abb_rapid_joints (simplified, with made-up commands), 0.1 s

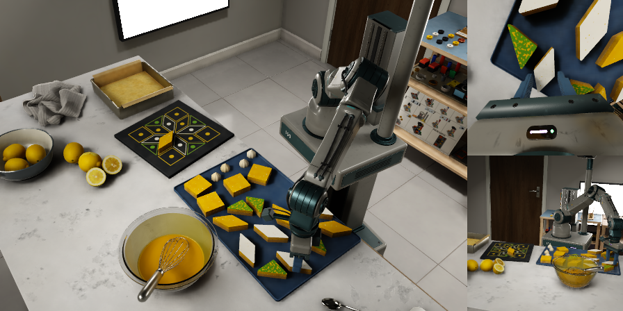R joints -64 49 -33 75 27 63 68, 495 440 36, 0 0 -100, -63 -77 0, 50. Torso joints 509. Base. Camera 975 954 1004, -36 -65 -67, -87 49 1
MoveAbsJ [-64.0,49.0,-32.6,74.9,26.9,63.4,67.8], v10, fine, tool0;
g_MoveTo 50.3;
Set_torso [509.2];
Set_base [0.0,0.0,0.0];

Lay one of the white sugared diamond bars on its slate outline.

MoveAbsJ [-63.7,49.7,-32.2,74.9,27.1,62.6,67.7], v60, fine, tool0;
